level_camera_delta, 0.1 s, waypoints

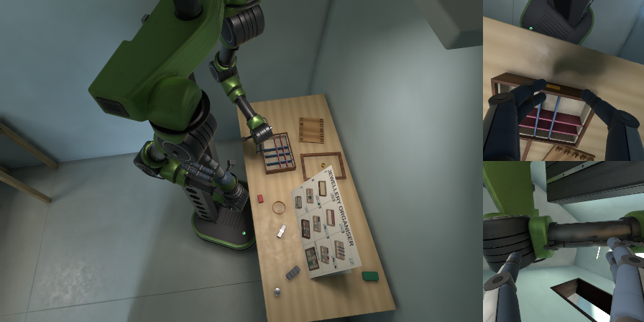R -176 762 405, -70 -64 32, -58 77 27, 126, tips 0 -75 146, 12 74 147, -12 74 147. L 27 1299 771, 0 100 0, -29 0 96, 52, tips 0 35 145, 12 -34 147, -12 -34 147. Base. Camera 2184, -4 88 47, 100 4 0

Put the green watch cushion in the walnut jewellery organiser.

R498500502500500500500 L500500501500501500501t500500500i500500500m500500500 B518480473
